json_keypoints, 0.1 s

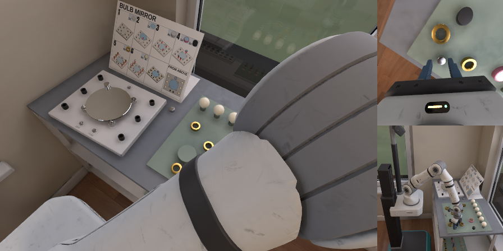R 476 -256 36, 0 0 -100, 65 76 0, 40. Base. Camera 205 -106 671, 50 26 -82, 56 -82 8
{"arm": {"points": [475.7, -255.2, 156.0, 456.7, -278.4, 36.0, 495.9, -233.0, 36.0]}, "base": [0.0, 0.0, 0.000]}

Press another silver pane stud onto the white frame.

{"arm": {"points": [477.4, -253.8, 149.3, 458.4, -277.0, 29.3, 497.6, -231.6, 29.3]}}
